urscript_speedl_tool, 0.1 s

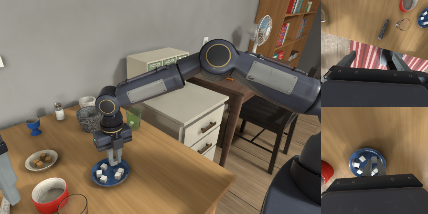R -133 494 522, 0 100 0, 83 0 56, 15. L -201 209 113, 0 100 0, 55 0 84, 110. Base. Camera 529, 2 48 88, 100 -4 0

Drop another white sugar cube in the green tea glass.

speedl(in_tool([0.023, 0.021, -0.178, 0.04, 0.08, 0.00]), a=5) # right
rq_move(229) # right
speedl(in_tool([0.000, 0.000, 0.000, 0.00, 0.00, 0.00]), a=5) # left
rq_move(0) # left
set_base([0.000, 0.000, 0.00])
